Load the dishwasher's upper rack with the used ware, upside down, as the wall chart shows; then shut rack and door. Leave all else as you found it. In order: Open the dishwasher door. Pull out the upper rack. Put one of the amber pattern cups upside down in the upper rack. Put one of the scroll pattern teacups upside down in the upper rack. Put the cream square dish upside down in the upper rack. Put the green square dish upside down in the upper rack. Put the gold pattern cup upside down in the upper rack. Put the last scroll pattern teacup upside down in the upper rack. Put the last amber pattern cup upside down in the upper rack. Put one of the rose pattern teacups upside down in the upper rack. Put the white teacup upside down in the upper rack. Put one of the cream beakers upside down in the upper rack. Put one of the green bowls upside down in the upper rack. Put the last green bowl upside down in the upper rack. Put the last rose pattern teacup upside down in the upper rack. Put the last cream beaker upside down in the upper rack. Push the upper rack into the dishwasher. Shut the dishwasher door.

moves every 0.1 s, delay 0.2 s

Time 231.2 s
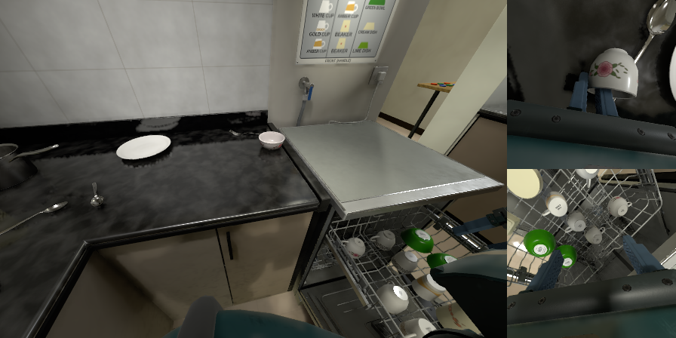C537 R639602310473593526411466529089e626526230 L302583258506593537598500482010e365540205 E486537

hold
L500500500500500500497
R499499500 L500498500
R492496502 L500490500
R484492503499500500500 L501479502
R474486505498500501500 L509470505500500499500
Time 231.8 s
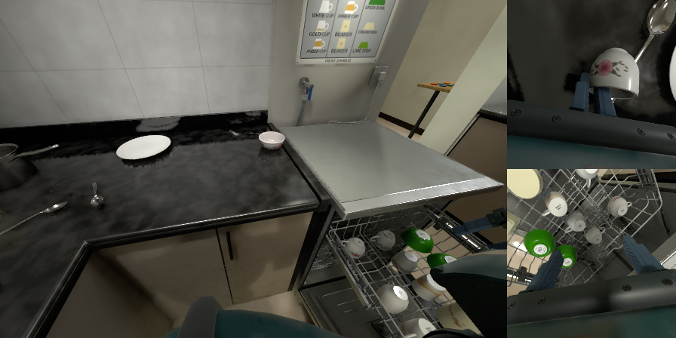C537 R638602310473593526411466529089e626526229 L302583258506593537598500482009e365540205 E486537

R466482507496500503500 L519465509501501498500
R460480507494499505500 L532467514501503495500
R456478507492499506500e502499511 L543473520501505493500
R454477508491499507500e503501514 L549479522501507491500
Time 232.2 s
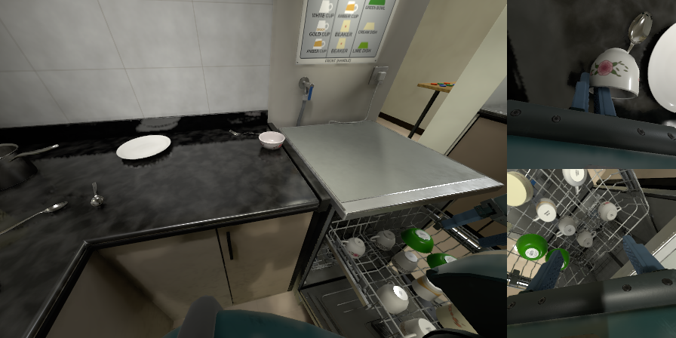C537 R626595312470593522412465531089e626522230 L307570261508592538598499481009e365539204 E486537

R454477508491499507500 L551482522501507489500
R453477507491498508500 L552485523501507489500
R453477507491498508500 L553486523501508489500
R454477507491499508500 L554487522502508488500
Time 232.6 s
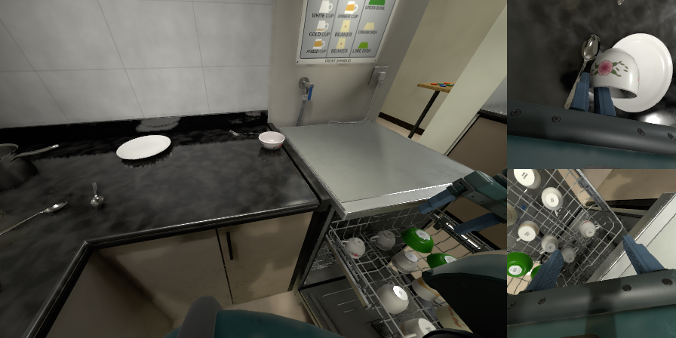C537 R607585316461592510415461534089e627522237 L328561270524590537595486472009e366538201 E486537

R454477507491499507500 L553488522502508488500
R454476507491499507500 L553488523501507489500
R453477507491499508500 L554488524501507489500
R454477507491499508500 L554489523501508489500
